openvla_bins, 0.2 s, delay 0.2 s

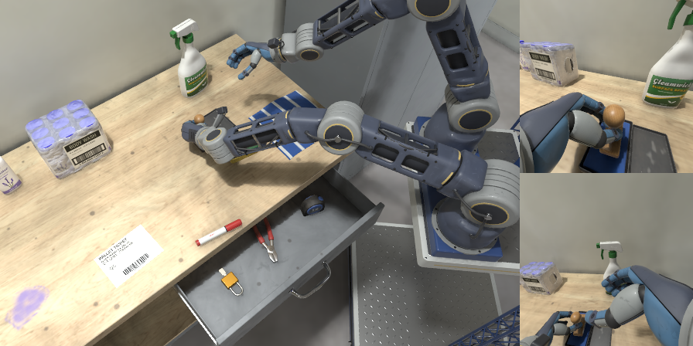R -64 -285 1188, -71 66 25, -49 -72 50, 46, tips 12 10 104, 17 68 105, 4 68 105, -10 69 102. L -186 -145 1316, 11 -27 96, 99 10 -8, 9, tips 13 -24 105, 21 -45 106, 6 -48 105, -8 -36 47. Camera 1240, 2 -55 -84

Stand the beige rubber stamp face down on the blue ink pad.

128 128 128 128 128 128 145 128 128 128 128 128 128 128 128 128 128 128 128 126 129 131 120 128 127 0 128 128 128 128 128 128 128 128 128 128 128 128
